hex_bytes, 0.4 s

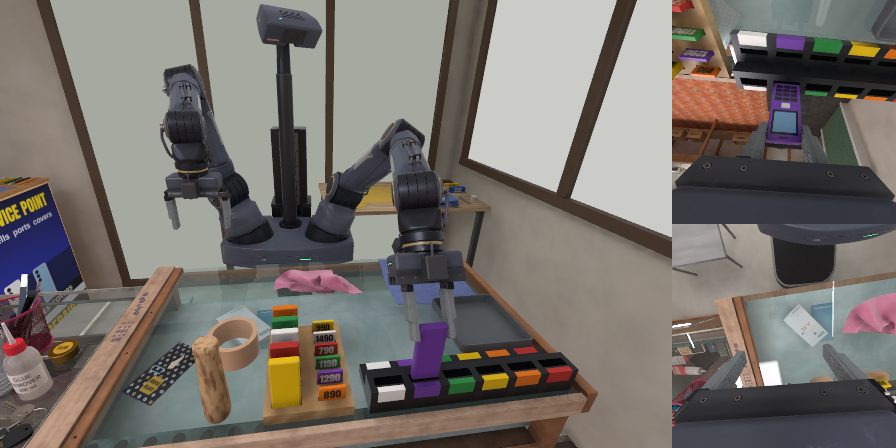R -319 304 690, 0 100 0, 100 0 8, 110. L 154 340 373, 8 82 -57, 99 0 13, 45. Base. Camera 1405, 1 40 92, 100 -2 0

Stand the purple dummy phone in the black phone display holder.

8008008008008008000008047FD822800800800A16800800800
